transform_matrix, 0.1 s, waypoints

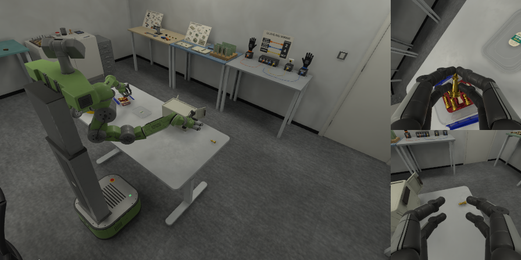R 599 -474 233, 82 -20 -54, -24 -97 0, 40, tips 18 -28 147, 18 28 146, -18 28 147, -18 -28 146. L 636 363 132, 63 0 -78, -62 -61 -49, 0, tips 18 6 146, 18 -7 146, -18 -14 146, -18 12 147. Base. Camera -417 -1158 1202, 63 44 -64, 61 -79 6
right matrix: 0.521 -0.239 0.819 0.599 -0.128 -0.971 -0.202 -0.474 0.844 0.001 -0.536 0.233; gripper: 0.040; thumb: 0.018 -0.028 0.147; index: 0.018 0.028 0.146; middle: -0.018 0.028 0.147; ring: -0.018 -0.028 0.146
left matrix: 0.476 -0.619 0.625 0.636 -0.792 -0.611 -0.001 0.363 0.382 -0.495 -0.781 0.132; gripper: 0.000; thumb: 0.018 0.006 0.146; index: 0.018 -0.007 0.146; middle: -0.018 -0.014 0.146; ring: -0.018 0.012 0.147
base: 0.000 0.000 0.000

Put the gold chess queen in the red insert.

right matrix: 0.522 -0.239 0.819 0.600 -0.128 -0.971 -0.202 -0.474 0.843 0.000 -0.537 0.233
left matrix: 0.647 -0.492 0.582 0.633 -0.580 -0.814 -0.044 0.403 0.495 -0.309 -0.812 0.118; thumb: 0.018 0.005 0.145; index: 0.018 -0.005 0.144; middle: -0.018 -0.008 0.144; ring: -0.018 0.006 0.144
base: 0.000 0.000 0.001
